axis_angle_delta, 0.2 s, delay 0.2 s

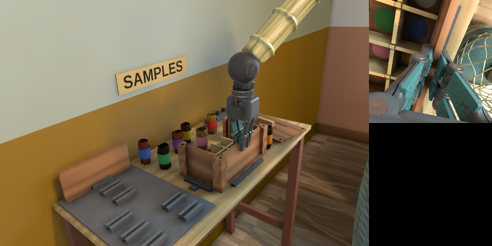R 545 -128 94, -1 0 -100, -100 -4 1, 8. Camera 125 539 507, 65 -65 -40, -73 -68 -6

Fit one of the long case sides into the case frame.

position: 0.0 0.0 -0.1; gripper: 4.5
